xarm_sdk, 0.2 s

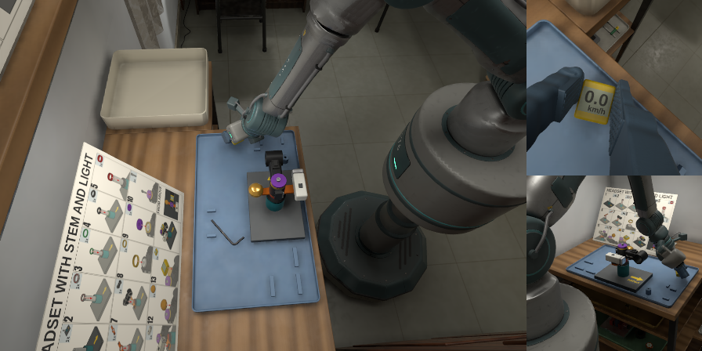R 629 36 49, 38 -39 -84, -72 -70 -1, 32. Camera 464 571 801, 8 -48 -88, -98 -22 3
arm.set_servo_cartesian([629.3, 35.8, 48.6, -179.6, -33.1, -45.9])
arm.set_gripper_position(306)

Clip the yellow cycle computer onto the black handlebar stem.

arm.set_servo_cartesian([623.7, 40.8, 74.1, -179.4, -33.1, -47.2])
arm.set_gripper_position(213)
